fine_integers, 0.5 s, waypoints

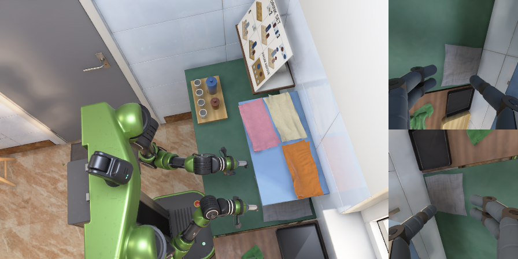R 446 -96 294, 42 -4 -91, -90 8 -42, 51, tips 0 -35 145, 12 33 146, -12 34 147. L 447 102 292, 42 1 -91, 91 2 42, 51, tips 0 35 145, 12 -34 147, -12 -34 147. Base. Camera 366 -329 1825, -6 40 -91, 98 -16 -13
44631,-9622,29362,-18964,20735,-4589,5130,0,-3487,14539,1151,3348,14638,-1152,3358,14669,44665,10165,29157,19663,20015,4450,5133,0,3462,14543,1152,-3358,14709,-1151,-3403,14693,0,0,0

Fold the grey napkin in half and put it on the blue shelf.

49267,-10108,13378,-18489,20612,-5107,5235,0,-3588,14539,1152,3448,14638,-1152,3458,14669,49436,9817,13131,19237,19835,4928,5269,0,3563,14543,1152,-3396,14714,-1152,-3440,14698,6,-7,-2
